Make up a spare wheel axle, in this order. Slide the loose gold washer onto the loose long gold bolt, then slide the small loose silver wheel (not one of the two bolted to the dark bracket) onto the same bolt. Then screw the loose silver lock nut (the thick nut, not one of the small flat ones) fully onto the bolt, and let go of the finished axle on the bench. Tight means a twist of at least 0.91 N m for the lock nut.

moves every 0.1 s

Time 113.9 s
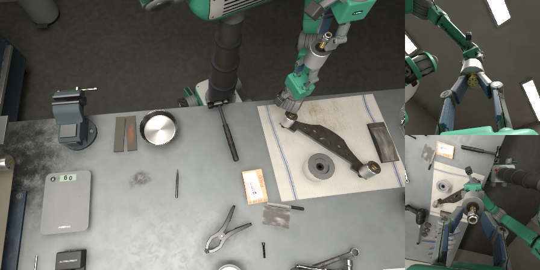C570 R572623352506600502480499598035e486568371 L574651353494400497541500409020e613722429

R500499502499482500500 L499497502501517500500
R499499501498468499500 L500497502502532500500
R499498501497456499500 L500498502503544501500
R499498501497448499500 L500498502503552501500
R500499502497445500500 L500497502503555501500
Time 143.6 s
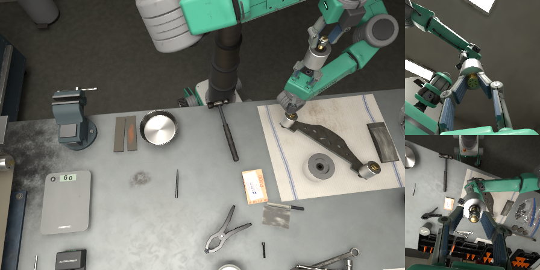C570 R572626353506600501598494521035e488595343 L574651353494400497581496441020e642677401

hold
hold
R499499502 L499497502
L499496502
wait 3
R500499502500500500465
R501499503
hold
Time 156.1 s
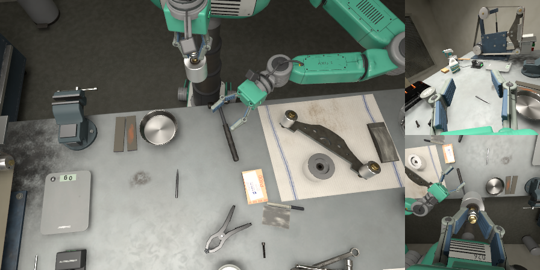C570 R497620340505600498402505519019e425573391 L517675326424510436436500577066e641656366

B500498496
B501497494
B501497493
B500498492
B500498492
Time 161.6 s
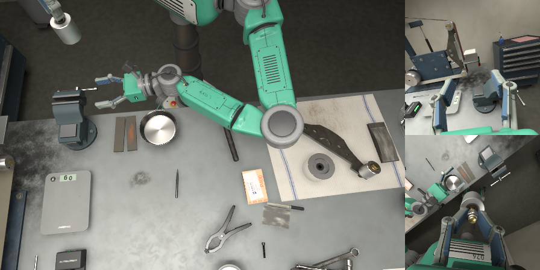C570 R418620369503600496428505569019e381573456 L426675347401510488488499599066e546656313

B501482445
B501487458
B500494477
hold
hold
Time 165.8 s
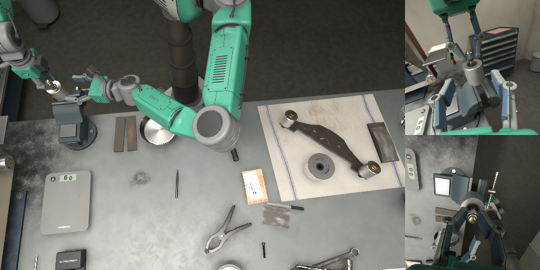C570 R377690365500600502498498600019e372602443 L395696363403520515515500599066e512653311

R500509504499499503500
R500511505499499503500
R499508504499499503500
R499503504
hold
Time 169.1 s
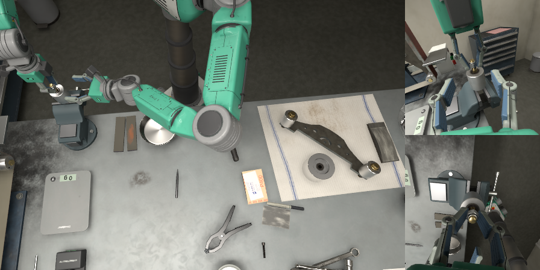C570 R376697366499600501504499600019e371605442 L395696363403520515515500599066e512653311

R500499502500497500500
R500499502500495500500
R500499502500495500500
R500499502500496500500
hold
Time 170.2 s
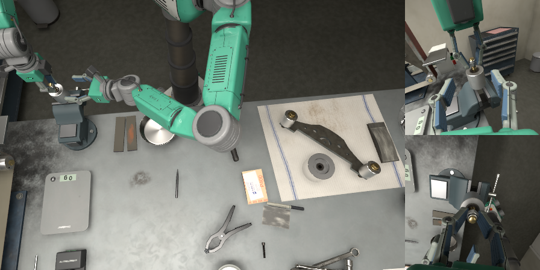C570 R376696366499600501497499600019e372604442 L395696363403520515515500599067e512653311

hold
R500499502
R500501502
R500502503
R500502502
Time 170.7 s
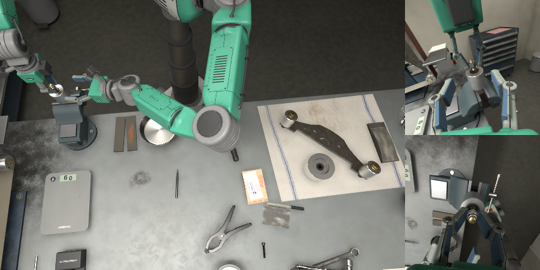C570 R376697366499600501497499600019e372604442 L395696363403520515515500599066e512653311

R500500502500498500500
R501499502500495500500
R501499502500494500500
R500499502500495500500
R500499502500499500500
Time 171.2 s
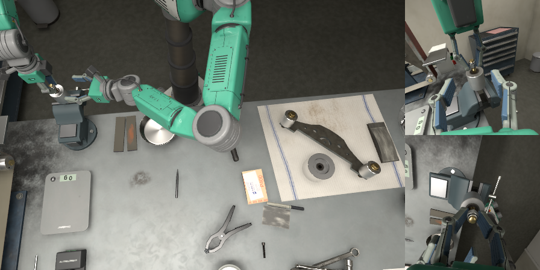C570 R376697366499600501490498600019e371605442 L395696363403520515515500599066e512653311

R501499502500505500500
R501499502500508500500
R500499502500508500500
R500499502500508500500
R500499502500507500500
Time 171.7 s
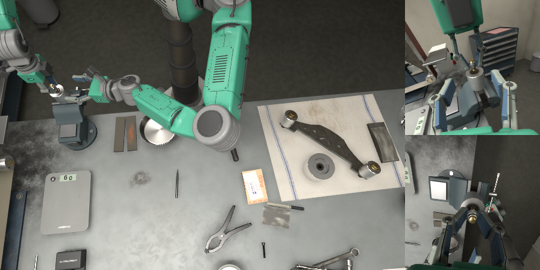C570 R376697366499600501501499600019e372604442 L395696363403520515515500599066e512653311

R500499502500502500500
R499499502500497500500
R499499502500495500500
R500499502500494500500
R500499502
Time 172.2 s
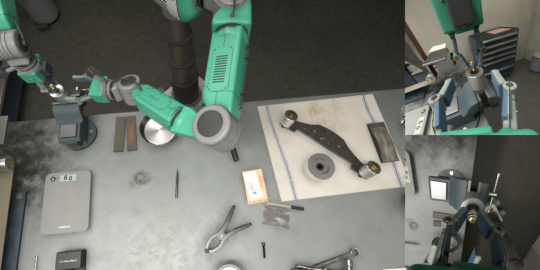C570 R376697366499600501498499600019e372605442 L395696363403520515515500599066e512653311

hold
hold
R500496502
R500493502
R500492502
R500492503
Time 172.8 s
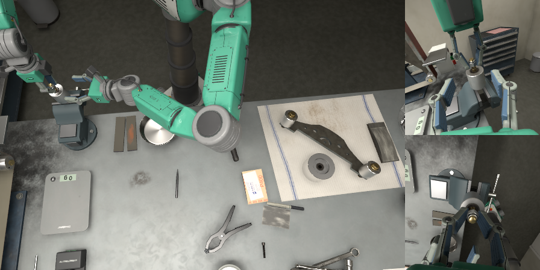C570 R376696366499600502497498600019e372604442 L394696363403520515515500599066e512653311

hold
hold
R501500502
R501502502
R501502502
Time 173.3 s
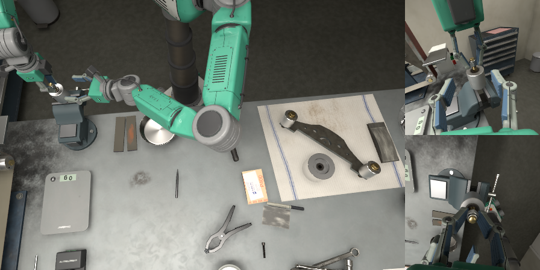C570 R376696366499600502497498600019e371604442 L395696363403520515515500599066e512653311

R500501502
R500500502499497500500
R500499502500495500500
R500499502500494500500
R500499501500495500500
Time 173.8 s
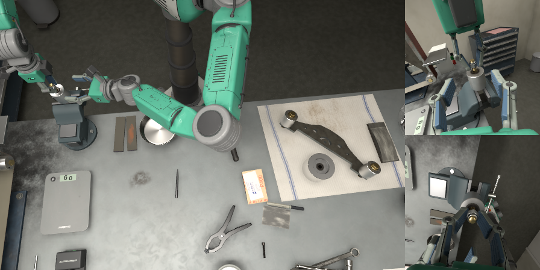C570 R376697366499600502491498600019e371605442 L395696363403520515515500599066e512653311

R500499502499500500500
R500499502499505500500
R500499502500507500500
R500499502500508500500
R500499502500508500500
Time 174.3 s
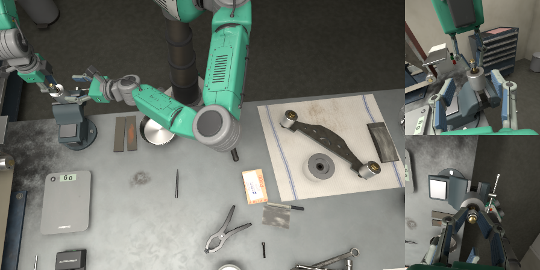C570 R376697366499600501498499600019e371605442 L395696363403520515515500599066e512653311

R500499502500507500500
R500499502500502500500
R500499502500497500500
R500499502500495500500
R500499502500495500500
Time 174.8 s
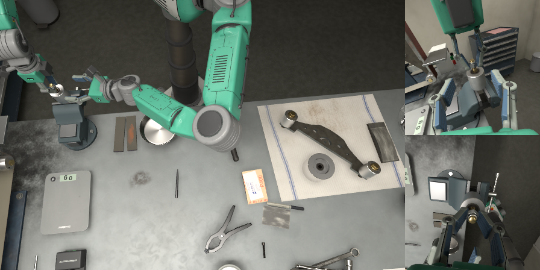C570 R376697366499600502500498600019e372605442 L395696363403520515515500599066e512653311

hold
R500499502499498500500
hold
hold
R500496502
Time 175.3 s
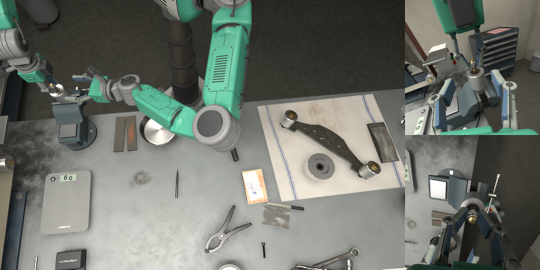C570 R376697366499600501497499600019e371605442 L395696363403520515515500599066e512653311

R500493501
R500492500
R501492500
hold
R501496501
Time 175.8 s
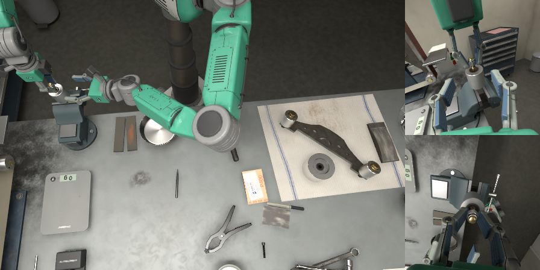C570 R376696366499600501496499600019e371604443 L395696363403520515515500599066e512653311

R500499501
R500502502
R500503503
R500502502
R500499502500498500500
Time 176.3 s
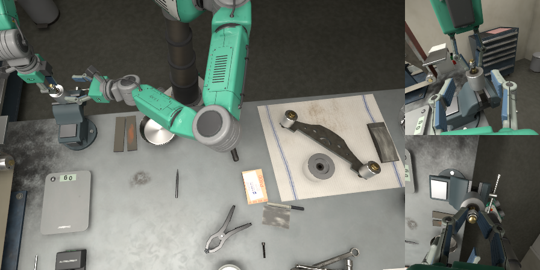C570 R376697366499600501497499600019e371605442 L395696363403520515515500599066e512653311

R500499502500495500500
R500499502500494500500
R500499502500495500500
R501499502500500500500
R501499502500505500500
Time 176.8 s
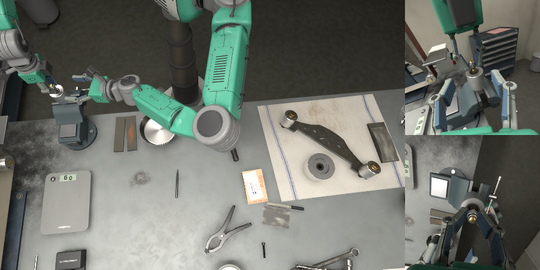C570 R376697366499600501491499600019e371605442 L395696363403520515515500599066e512653311

R501499502500507500500
R500499502500508500500
R500499502500508500500
R500499502500507500500
R500499502500502500500
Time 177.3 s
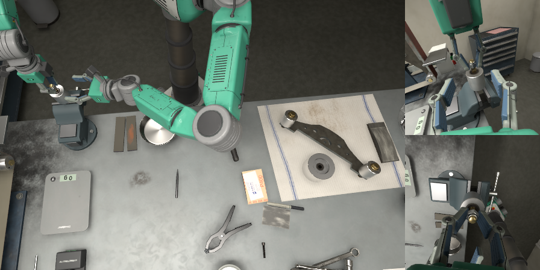C570 R376697366499600501504499600019e372605442 L395696363403520515515500599066e512653311

R500499502500497500500
R499499502500495500500
R500499502500495500500
R500499502500496500500
hold
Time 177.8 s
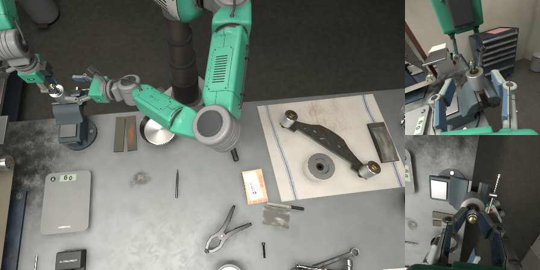C570 R376697366499600501497499600019e371605442 L395696363403520515515500599066e512653311

hold
R500496502
R500493502
R500492503
R500493504
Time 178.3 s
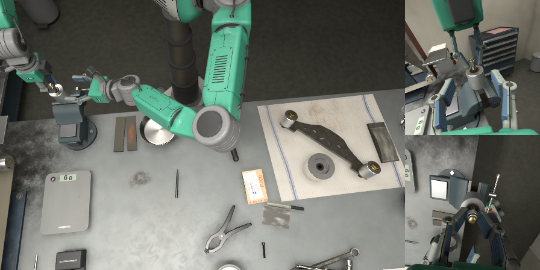C570 R376696366499600501496499600019e371604442 L395696363403520515515500599066e512653311

R500495504
R500496503
R500498502
R500501502
R500502502
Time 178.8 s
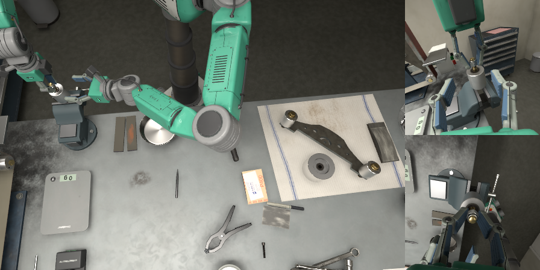C570 R376697367499600501497499600019e371604443 L395696363403520515515500599066e512653311

R501502502
R501500502500498500500
R501499502500495500500
R500499502500494500500
R500499502500495500500
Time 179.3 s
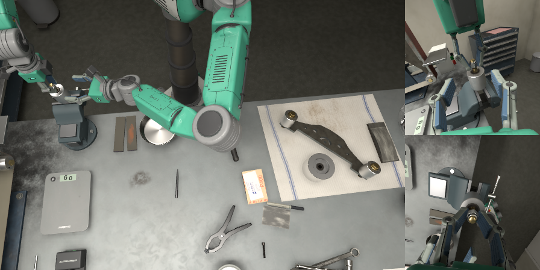C570 R376697366499600502490498599019e370605443 L395696363403520515515500599066e512653311

R500499502500500500500
R500499502500505500500
R500499502499507500500
R500499502499508500500
R500499502500508500500e504501496
